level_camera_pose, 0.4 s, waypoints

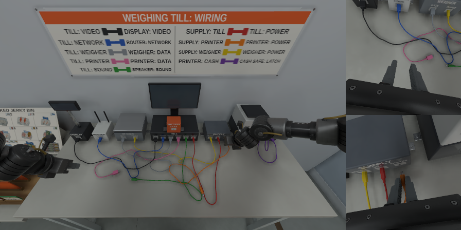R 321 641 466, 0 87 50, 100 0 1, 10. L -424 537 274, 7 91 41, 99 0 -17, 30. Base. Head 0 42. Camera 687, 0 67 74, 100 0 0
R580660366500587550600500501010 L394634319507591541599500483030 B500500500 E500500

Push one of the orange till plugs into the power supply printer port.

R580660371500587550600500501000
